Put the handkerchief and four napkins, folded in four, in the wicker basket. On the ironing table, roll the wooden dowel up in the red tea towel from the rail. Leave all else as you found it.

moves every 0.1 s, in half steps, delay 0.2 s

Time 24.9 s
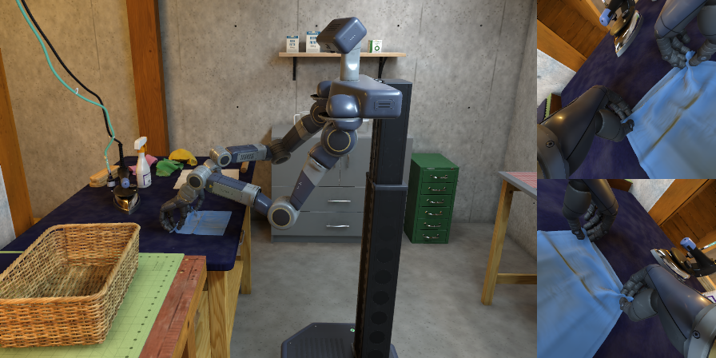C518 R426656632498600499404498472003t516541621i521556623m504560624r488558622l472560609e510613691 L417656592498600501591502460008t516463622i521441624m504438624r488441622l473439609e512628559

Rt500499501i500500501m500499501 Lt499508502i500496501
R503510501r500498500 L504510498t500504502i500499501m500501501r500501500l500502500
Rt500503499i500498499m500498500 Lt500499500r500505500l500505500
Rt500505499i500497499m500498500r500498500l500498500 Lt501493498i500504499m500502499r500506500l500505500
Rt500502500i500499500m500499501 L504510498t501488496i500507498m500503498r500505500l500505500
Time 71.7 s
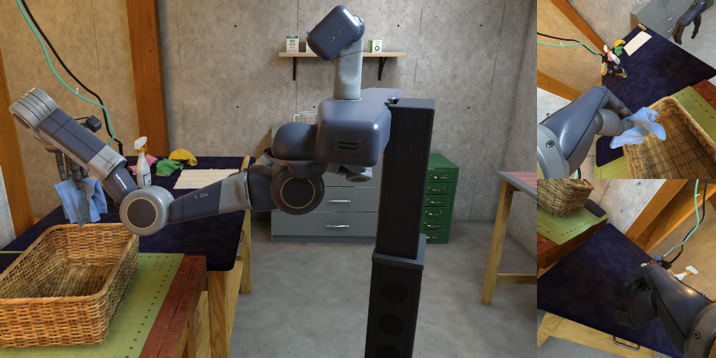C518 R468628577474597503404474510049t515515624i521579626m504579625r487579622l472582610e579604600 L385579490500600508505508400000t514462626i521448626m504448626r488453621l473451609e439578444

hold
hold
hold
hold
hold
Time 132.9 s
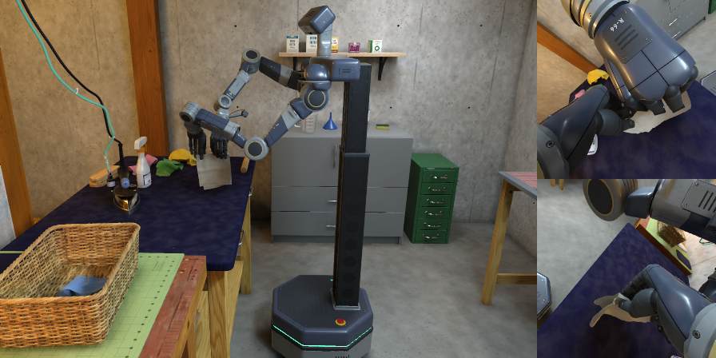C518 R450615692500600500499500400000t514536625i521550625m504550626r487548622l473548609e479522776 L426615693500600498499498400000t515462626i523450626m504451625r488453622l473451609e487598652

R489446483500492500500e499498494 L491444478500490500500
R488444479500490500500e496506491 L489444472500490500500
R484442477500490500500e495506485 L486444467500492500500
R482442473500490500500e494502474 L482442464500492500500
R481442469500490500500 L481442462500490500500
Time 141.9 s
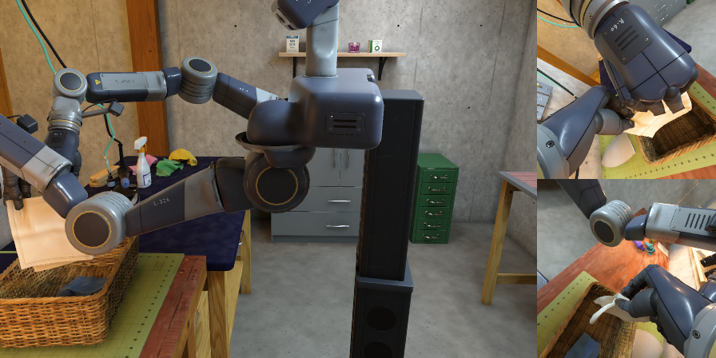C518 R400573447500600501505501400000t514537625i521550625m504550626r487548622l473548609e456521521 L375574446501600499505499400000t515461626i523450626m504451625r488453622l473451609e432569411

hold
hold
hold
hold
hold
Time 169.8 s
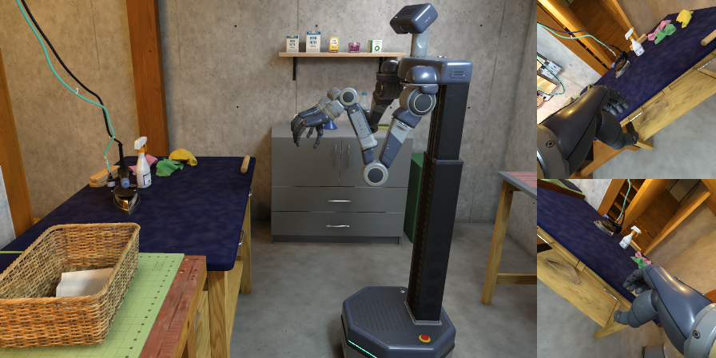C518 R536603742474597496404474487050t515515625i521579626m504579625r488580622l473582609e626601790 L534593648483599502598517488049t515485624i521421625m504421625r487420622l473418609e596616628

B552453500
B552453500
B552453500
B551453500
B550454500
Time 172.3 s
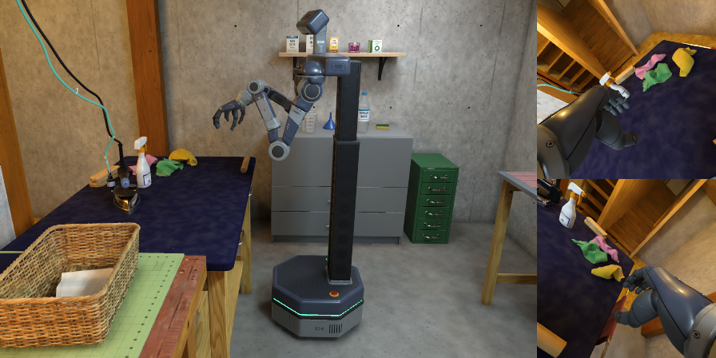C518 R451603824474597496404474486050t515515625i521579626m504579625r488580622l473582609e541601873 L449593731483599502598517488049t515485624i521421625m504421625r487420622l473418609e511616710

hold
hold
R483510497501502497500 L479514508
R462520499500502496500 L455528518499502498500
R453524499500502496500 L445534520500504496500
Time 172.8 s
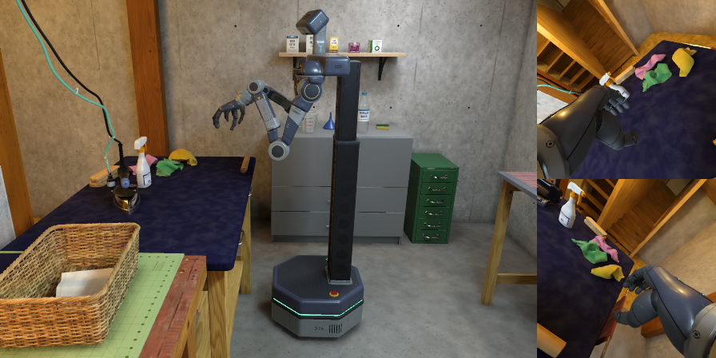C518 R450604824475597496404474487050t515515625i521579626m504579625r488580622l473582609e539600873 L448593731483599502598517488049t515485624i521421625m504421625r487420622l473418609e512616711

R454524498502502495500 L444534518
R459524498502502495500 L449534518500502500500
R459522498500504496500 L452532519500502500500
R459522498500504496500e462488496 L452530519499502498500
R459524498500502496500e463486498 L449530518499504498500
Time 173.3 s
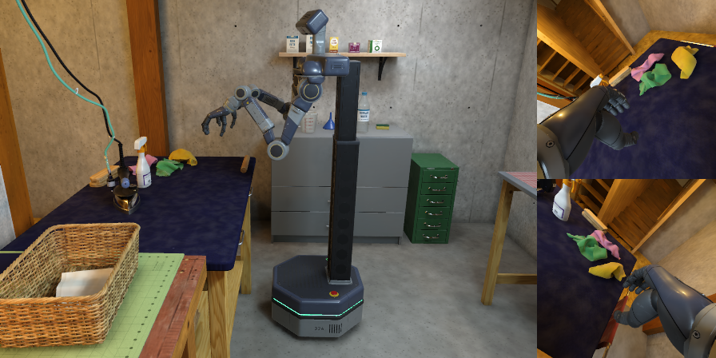C518 R438610824480598497403480488050t515515625i521579626m504579625r488580622l473582609e531599872 L434602736486599502598514486049t515485624i521421625m504421625r487420622l473418609e510616712

R457524499500502496500 L447532519
R457524499502504495500 L449534518502502499500
R456522497 L449532518501502497500
R458522496501502497500 L449532518499502498500
R459522498502502495500 L450532520500504500500
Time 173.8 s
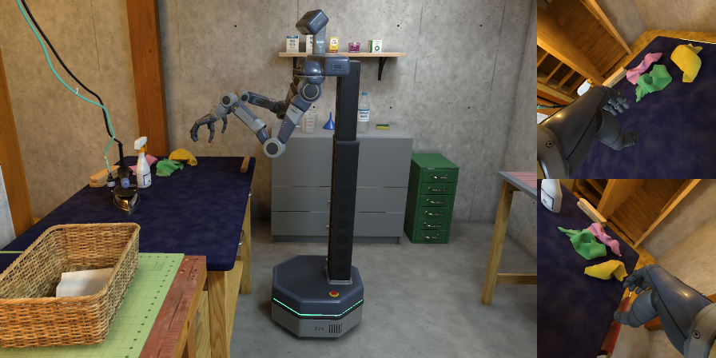C518 R425618824486599498401486491050t515515625i521579626m504579625r488580622l473582609e519596870 L418613743489599502598511483049t515485624i521421625m504421625r487420622l473418609e504613713

R457522499502504495500 L450530520500504500500
R457524499500504496500 L451530518499502498500
R461522497500502496500e464484486 L454530516
R477510498e477486494 L471518510
hold
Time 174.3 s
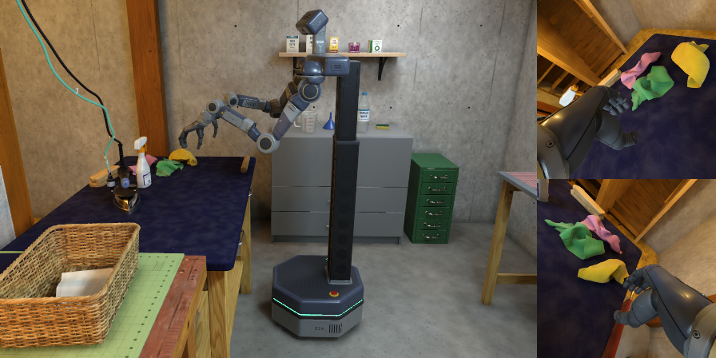C518 R412625824491600499401491494050t515515625i521579626m504579625r488580622l473582609e508592866 L403622748492600501598508480049t515485624i521421625m504421625r487420622l473418609e497607716

hold
hold
R486506494t500502500i500499500r500498500l500497500
R465512488501500502500t500506499i500496499m500498499r500495500l500495500 L502500499502502499500
R459512485499500503500t500504500i500496500m500496500r500497500l500498500
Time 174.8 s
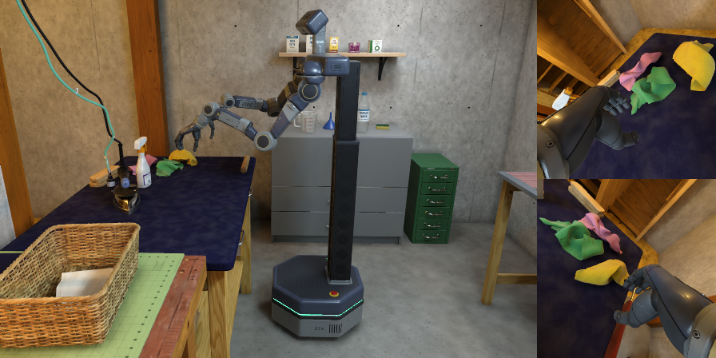C518 R410626824491600499401491494050t515515625i521579626m504579625r488580622l473582609e508592866 L401623749491600501598509480049t515485624i521421625m504421625r487420622l473418609e497607716

R461512484499500503500t500504500i500498500m500499500r500495500l500495500 L501498497500500500500
R463510485500500504500t500507499i500496500m500498500
R463508485t500504500i500494500m500495500r500495500
R462510485t500504500m500495500r500496500l500496500
R462512485500500504500t500503500i500495500m500495500r500495500l500496500 L502500499
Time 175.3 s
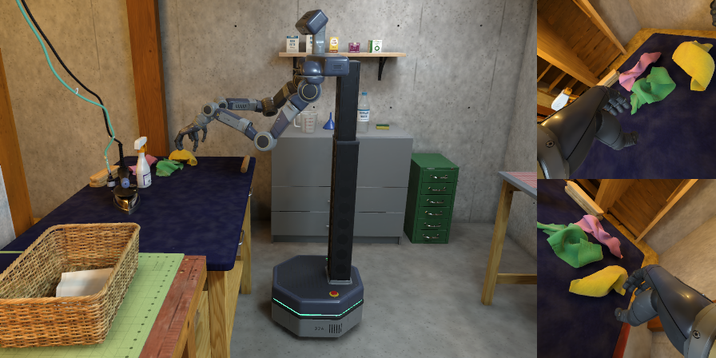C518 R398630820489599499401489494038t515522624i521574625m504576625r488573622l473575609e498590858 L400623749491600502598509480049t515485624i521421625m504421625r487420622l473418609e497607716

R462512485m500495500l500496500e471484472
R462510485t499504500i500495500m500495500r500495500l500495500e467480469
R462510485m500495500l500496500e469482464
R466510485500502504500t500501500i500499500m500499500e472486465
R480504492t500504499i500497499m500498500e484492477
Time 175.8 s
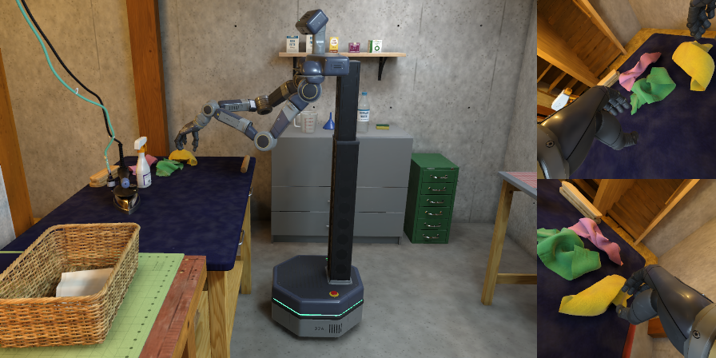C518 R387634816488599499401488494025t515527624i520566626m504568625r488566622l473569609e490585850 L400624749491600502598509480049t515485624i521421625m504421625r487420622l473418609e497607716

R496500497501500502500t500501500i501499500m500498500
Rt500504499i500497499m500499499
Rt501508498i500495499m500498499
Rt500500501i500501500m500499500
Rt500497501m500500501
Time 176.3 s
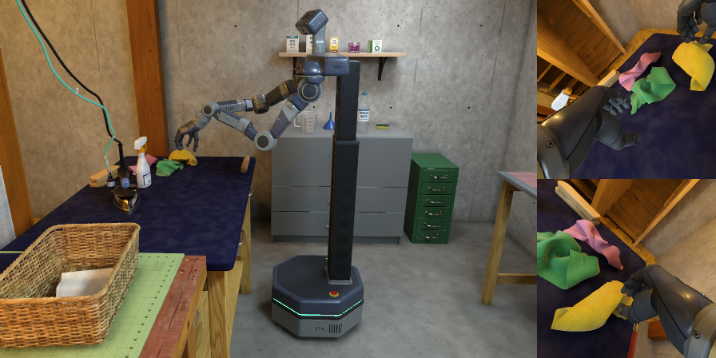C518 R382635815486599499401486494018t515531624i521563625m504565625r488565622l473567609e488584848 L401624749491600502598509480049t515485624i521421625m504421625r487420622l473418609e497607716

hold
R503500501
hold
hold
hold
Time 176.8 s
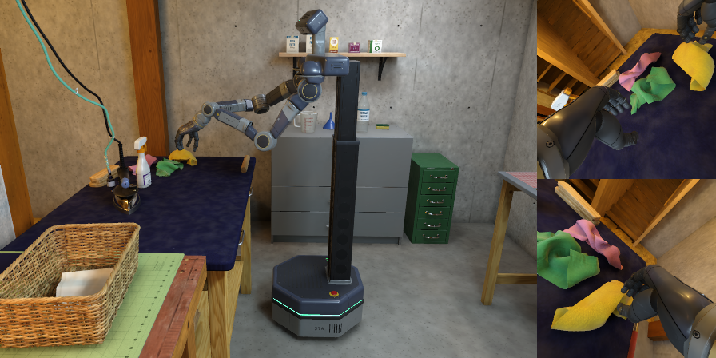C518 R382635815486599499401486494020t515529624i521564625m504565625r488565622l473567609e488585848 L400624749492600502598509480049t515485624i521421625m504421625r487420622l473418609e497607716

R502500499
R502504499
R503508496
R503510496
R502510499
R502508499
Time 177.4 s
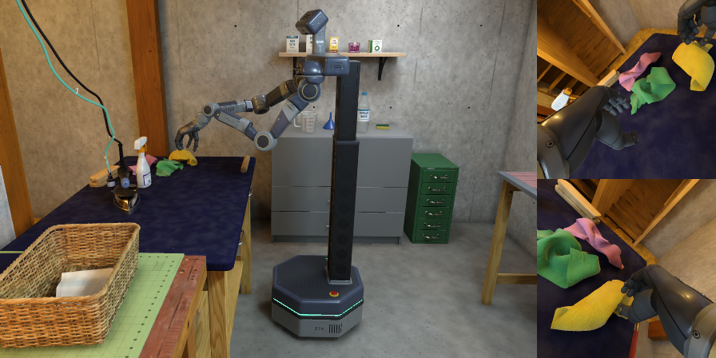C518 R382637815486599499401486494021t515529624i521564625m504565625r488565622l473567609e488585847 L400624749491600502598509480049t515485624i521421625m504421625r487420622l473418609e497607716

R502508499
R502510499
R504494498
hold
hold
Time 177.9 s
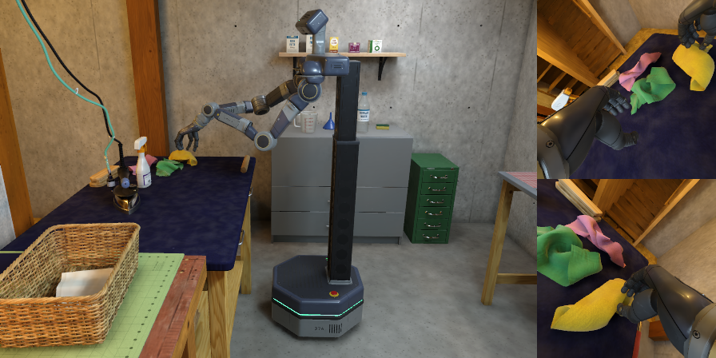C518 R382640815486599499401486494021t515529624i521564625m504565625r488565622l473567609e488586846 L400624749491600502598509480049t515485624i521421625m504421625r487420622l473418609e497607716

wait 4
R503500501
R502504499
R502506499
R502504499
R502502499
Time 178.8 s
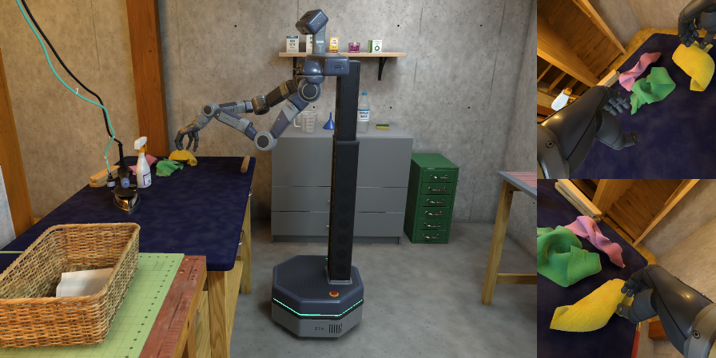C518 R382639815486599499401486494021t515529624i521564625m504565625r488565622l473567609e488586846 L400624749491600502598509480049t515485624i521421625m504421625r487420622l473418609e497607716

R504502498
R504504498
R502504499
R502504499
hold
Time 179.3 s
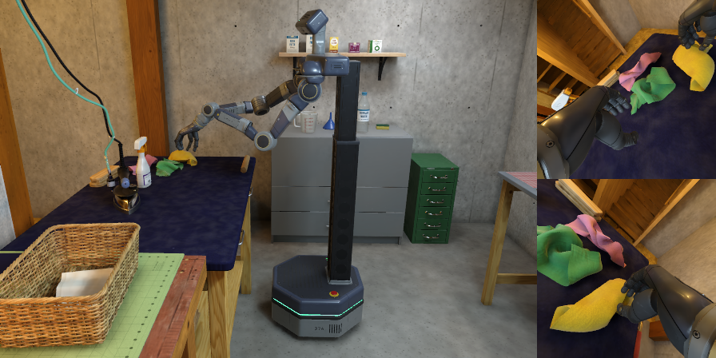C518 R382640815486599499401486494021t515529624i521564625m504565625r488565622l473567609e488586845 L400624749491600502598509480049t515485624i521421625m504421625r487420622l473418609e497607716

hold
hold
R504500498
R502502499
R502502499
R502502499
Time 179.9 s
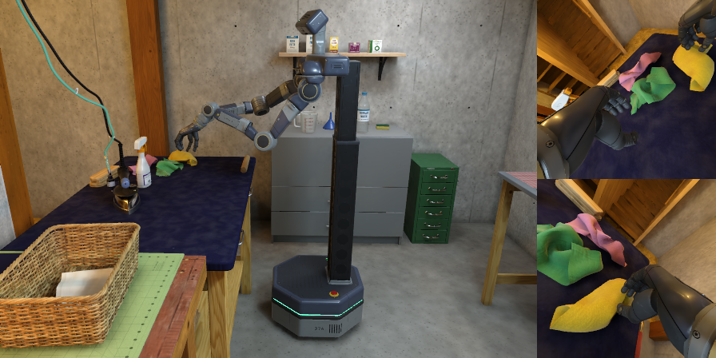C518 R382642815486599499401486494021t515529624i521564625m504565625r488565622l473567609e488586845 L400624749491600502598509480049t515485624i521421625m504421625r487420622l473418609e497607716

R502502499
R504502498
R504502498
R503504501
R503504501
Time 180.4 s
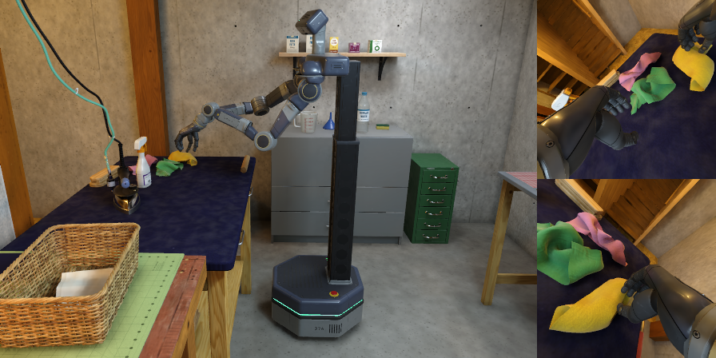C518 R381643815486599499401486494021t515529624i521564625m504565625r488565622l473567609e488587844 L400624749491600502598509480049t515485624i521421625m504421625r487420622l473418609e497607716

R504502498
R504502498
R502504499
R502504499
R502502499
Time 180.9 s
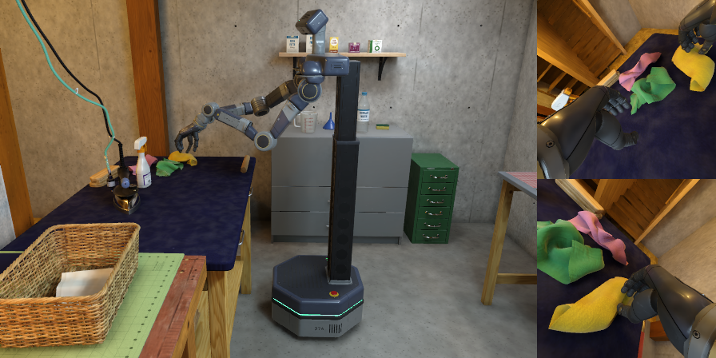C518 R381644815486599499401486494021t515529624i521564625m504565625r488565622l473567609e488587843 L400624749491600502598509480049t515485624i521421625m504421625r487420622l473418609e497607716

R504502498
R504504498
R502504499
R502504499
hold
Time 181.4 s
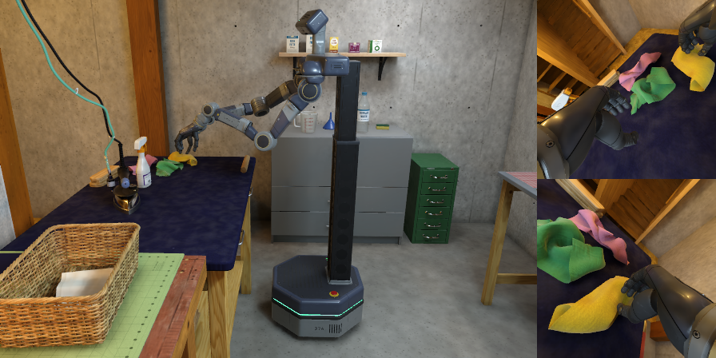C518 R381646815486599499401486494021t515529624i521564625m504565625r488565622l473567609e488587843 L400624749491600502598509480049t515485624i521421625m504421625r487420622l473418609e497607716

hold
R504498500
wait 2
R504480500 L519496493501500502500
R506460499 L533494486502498504500
R511454499 L539492485500498504500
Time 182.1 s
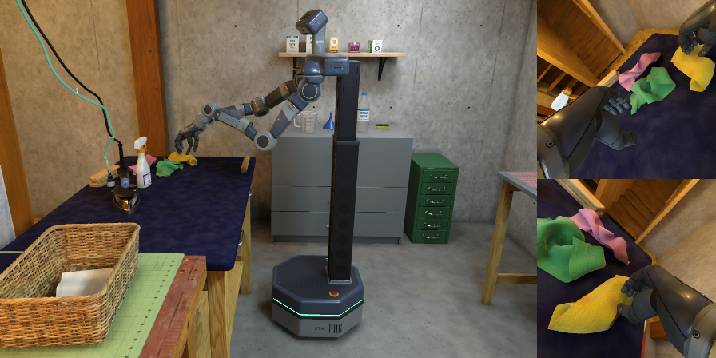C518 R381646815486599499401486494021t515529624i521564625m504565625r488565622l473567609e488587842 L401623749491600502597509480049t515485624i521421625m504421625r487420622l473418609e497607716

R513458500 L539492485499498503500
R513462500 L538494486499498503500
R513466500t500499500i500502500m500501500r500502500l500501500 L535494485502498504500
R518470500500498500500 L535494485502498504500
R523472502499498503500t500497500i500503500m500503500r500503500l500503500 L538494486
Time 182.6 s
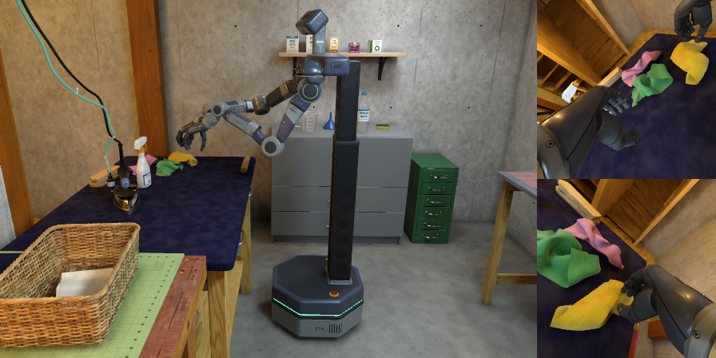C518 R384634815486599499401486494021t515529624i521565625m504565625r488565622l473567609e490586848 L412622745487599502597513482049t515485624i521421625m504421625r487420622l473418609e507614714

R530474503500498504500 L539494485499498503500
R536474505499498503500t500496500i500503500m500503500r500503500l500503500e521504530 L538494486500498504500
R543476506499498503500m500502500l500502500 L538494486502498504500
R546476507499498503500t500497500i500503500m500503500r500503500l500503500 L537492484502498504500
R553476507499496503500 L537494484
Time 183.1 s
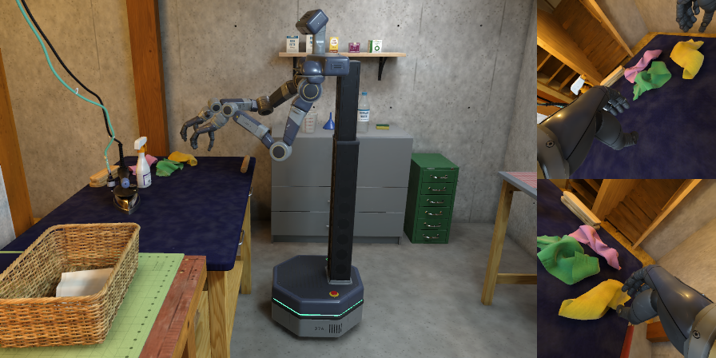C518 R392627816483598498402483493029t515525624i521569625m504569625r488569622l473571609e496588856 L422620741484599503597517484049t515485624i521421625m504421625r487420622l473418609e516618712

R559476507499496503500t500497500i500503500m500504500r500503500l500504500 L538494486499498503500
R564478508501498502500 L538494486500498504500
R570480510501498502500t500496500i500504500m500503500r500503500l500503500e549518527 L538494486
R575482512499496503500m500502500l500502500e556520528 L537494484499498503500
R580484512499496503500t500496500i500503500m500503500r500503500l500503500e562524523 L535494485500498504500
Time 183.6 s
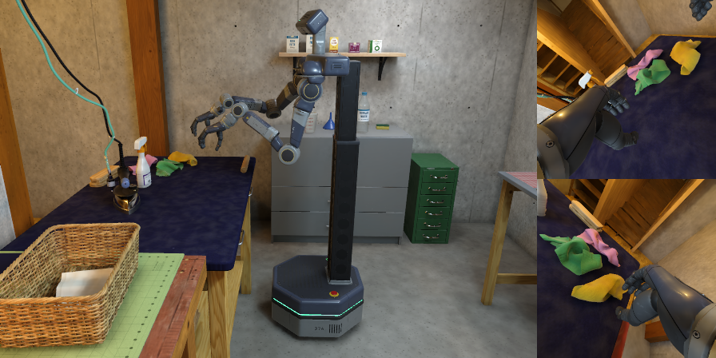C518 R408621819480598498403480490037t515521624i521573625m504573625r488573622l472575609e509594864 L432619737480598503597520485049t515485624i521421625m504421625r487420622l473418609e525621712

R584486512499498503500i500502500e567528518 L538494486502498504500
R588488512499498503500t500497500i500503500m500503500r500504500l500503500e573528513 L538494486502498504500
R594490514501496502500e581528507 L537494484
R599490516501496502500t500497500i500503500m500503500r500504500l500503500e589528501 L537492484499498503500
R602494517501498502500r500502500e601528493 L538494486500498504500
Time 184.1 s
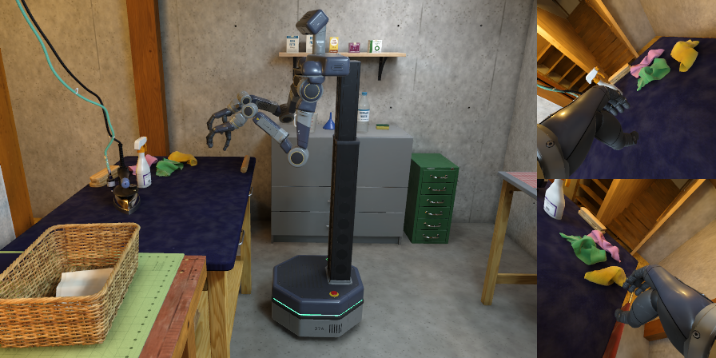C518 R432617822476597497404476487045t515517624i521577625m504577625r488578622l472579609e530603868 L441617733477597503596524487049t515485624i521421625m504421625r487420622l473418609e535624712

R598496514499498503500e600520486 L533494486502498504500
R562498508e563510491 L522496489
R521500501e517502498
R500502500
hold
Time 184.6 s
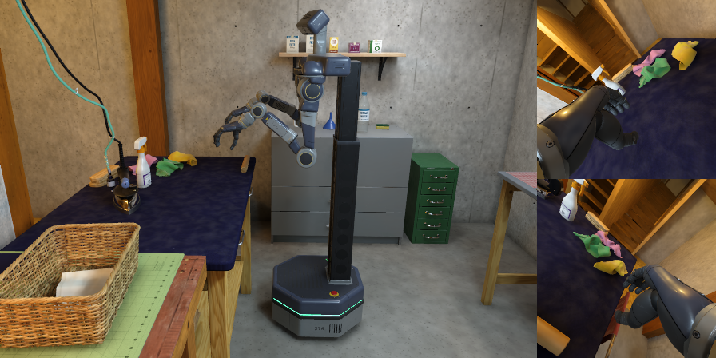C518 R451616825473596496405473487049t514515624i521579625m504579626r488580622l472581609e550608866 L448616730474597503596526489049t515485624i521421625m504421625r487420622l473418609e543624712

hold
hold
R506498499
R504498500
hold
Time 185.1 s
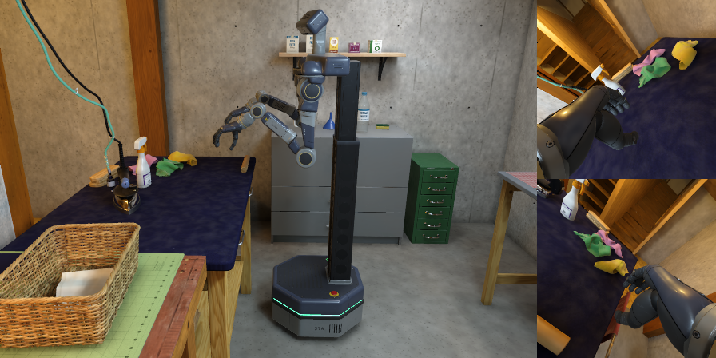C518 R451616825474597496404474486049t514515624i521579625m504579626r488580622l472581609e550608866 L448616730474597503596526489049t515485624i521421625m504421625r487420622l473418609e543624712

hold
hold
hold
B499502500
B494506500
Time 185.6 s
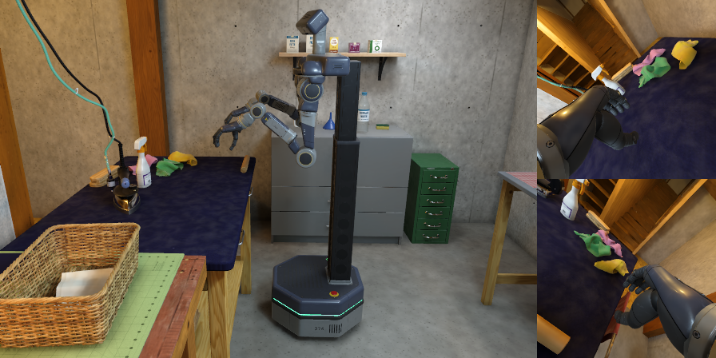C518 R451616826474597496404474486049t514515624i521579625m504579626r488580622l472581609e550607866 L448616730475597503596526489049t515485624i521421625m504421625r487420622l473418609e542624712

B487513500
B481521500
B475528500
B470533500
B465537500
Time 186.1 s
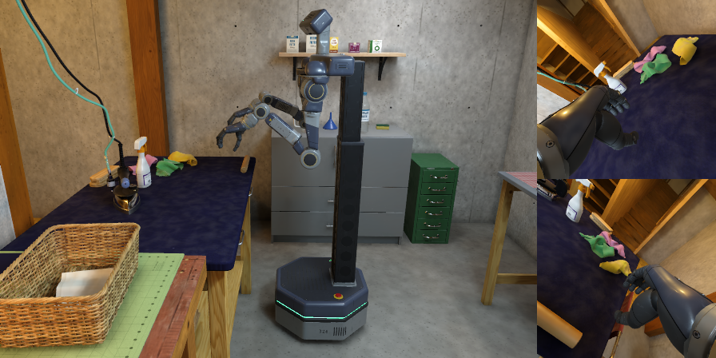C518 R458616817474597496404474486049t514515624i521579625m504579626r488580622l472581609e558608857 L455616722475597503596526489049t515485624i521421625m504421625r487420622l473418609e551624703

B461541500
B459545500
B457547500
R503498496 B455549500
B455549500
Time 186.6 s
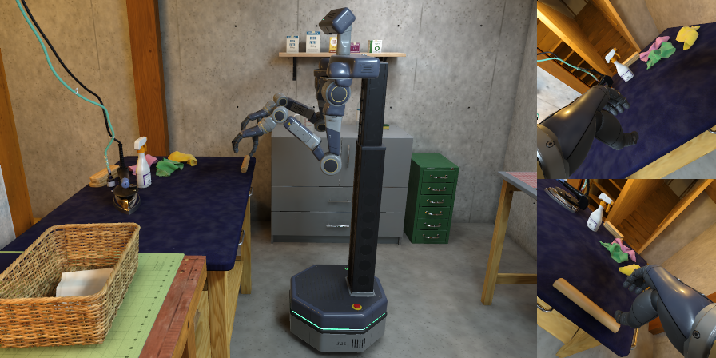C518 R480616792474597496404474486049t514515624i521579625m504579626r488580622l472581609e579607833 L477616697475597503596526489049t515485624i521421625m504421625r487420622l473418609e572624679

B456548500
B457546500
B459544500
B463540500
B467535500
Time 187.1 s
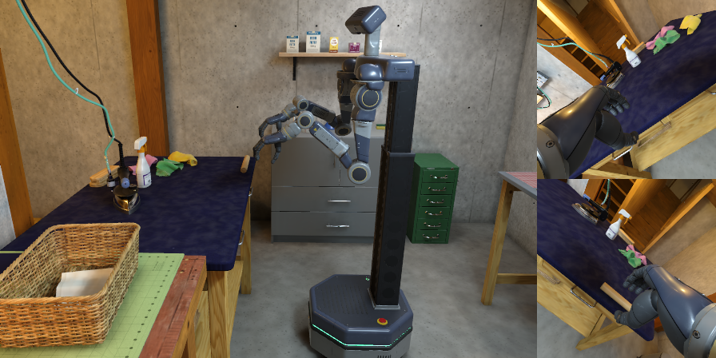C518 R504616765474597496404474486049t514515624i521579625m504579626r488580622l472581609e603607805 L500616669475597503596526489049t515485624i521421625m504421625r487420622l473418609e595624652

B472530500
B478525500
B484518500
B490511500
hold
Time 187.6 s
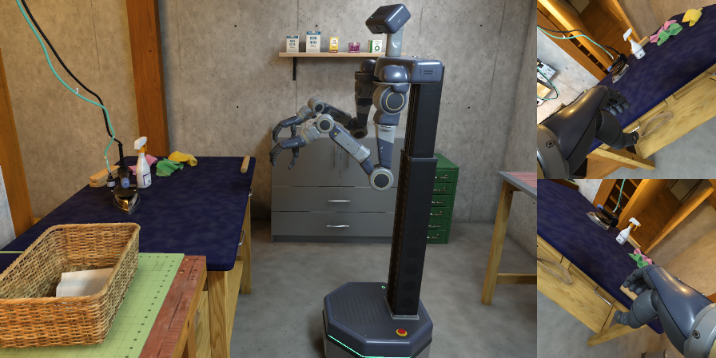C518 R518615748474597496404474486049t514515624i521579625m504579626r488580622l472581609e617607789 L515616653474597504596526489049t515485624i521421625m504421625r487420622l473418609e609624635

hold
hold
hold
hold
hold
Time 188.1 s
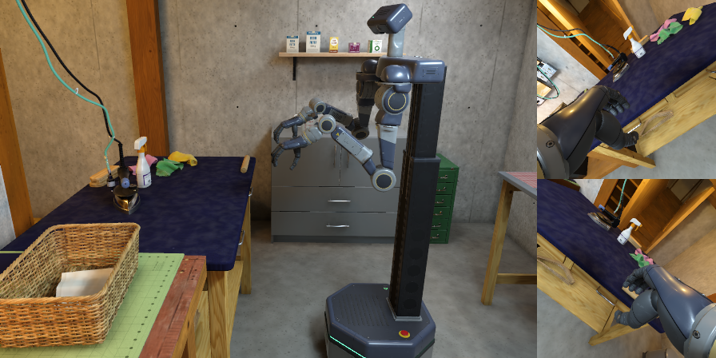C518 R518616748475597496404474486049t514515624i521579625m504579626r488580622l472581609e618607788 L515616653475597503596525489049t515485624i521421625m504421625r487420622l473418609e610624635

hold
hold
hold
hold
hold
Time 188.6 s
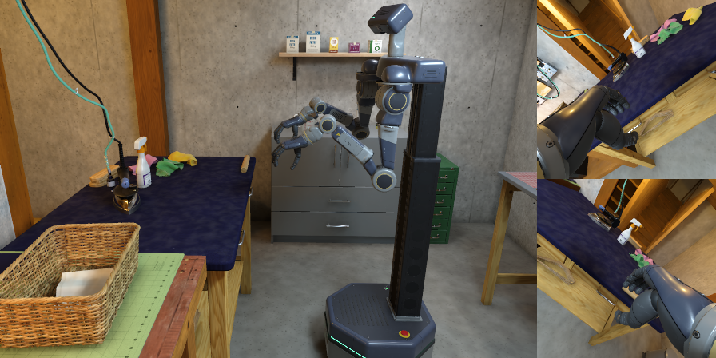C518 R518616748474597496404474486049t514515624i521579625m504579626r488580622l472581609e618607788 L515616652475597503596526489049t515485624i521421625m504421625r487420622l473418609e610624634

R504506498e500508500 L504506498e500508500
R504518498e500520500 L504520498e500520500
R502532499e498534501 L502532499e498534501
R502544499e501542497 L502544499e502540499
R502552499e506546495 L502552499e509542500
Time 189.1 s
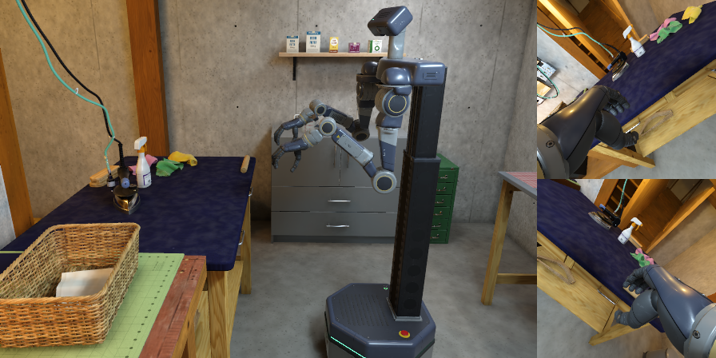C518 R518620748474597496404474486049t514515624i521579625m504579626r488580622l472581609e618612788 L515620652475597503596526489049t515485624i521421625m504421625r487420622l473418609e610628635

R502546499e503542496 L502546499e505540502
R502538499e500540500 L502538499e500540500
R502536499e498538501 L502536499e497540499
R502536499e498538501 L502538499e497540499
R502536499e498538501 L502536499e497540499
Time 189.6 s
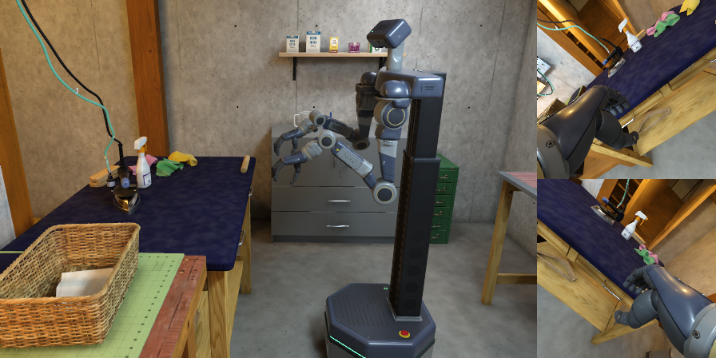C518 R518633748474597496404474486049t514515624i521579625m504579626r488580622l472581609e619624787 L515633652475597503596526489049t515485624i521421625m504421625r487420622l473418609e612640635

R504538498e498540501 L502538499e498540501
R504540498e500540500 L502540499e498540501
R502538499e498540501 L502538499e497540499
R502534499e496538502 L502534499e496540500
R502528499e492536506 L501528497e488540499
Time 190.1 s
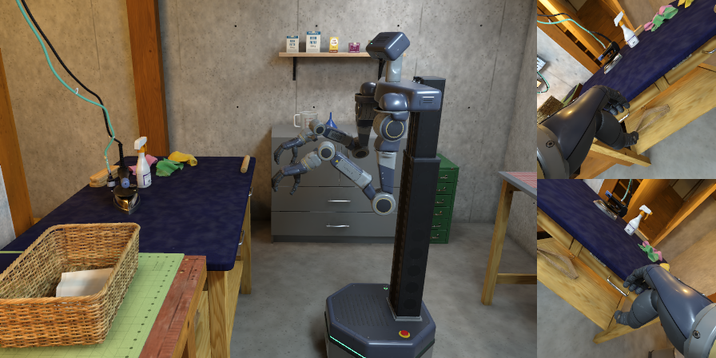C518 R518644748474597496404474486049t514515624i521579625m504579626r488580622l472581609e619635787 L515645652475597503596526489049t515485624i521421625m504421625r487420622l473418609e612651635

R502514499e492524506 L502514499e488528499
hold
hold
hold
hold
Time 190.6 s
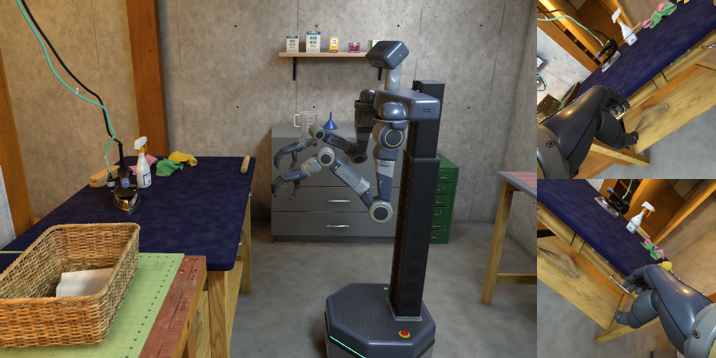C518 R518648748474597496404474486049t514515624i521579625m504579626r488580622l472581609e618640788 L515648652474597503596526489049t515485624i521421625m504421625r487420622l473418609e610657635

L502502499
R498508501501502506500 L498508492501500506500i500501500l500501500
R494520501499504516500 L494520478502498517500
R492528502499504525500t501501500i500499500m500499500r500499500l500499500e559520462 L492528470503498523500t500499500m500501500r500501500
R492528502498504528500e559506475 L491530469503498528500
